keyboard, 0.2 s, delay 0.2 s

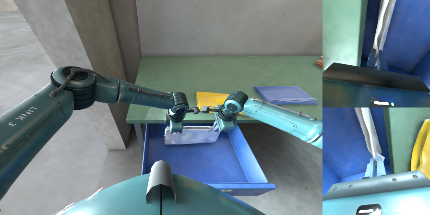R 265 504 360, 1 99 17, 0 -17 99, 7. L 60 505 357, 0 98 17, 1 17 -98, 7. Base. Head 0 45. Camera 1290, 0 71 71, 100 0 0

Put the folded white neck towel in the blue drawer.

R> f12 s12 i1 x1 L> f12 s12 i1 x1
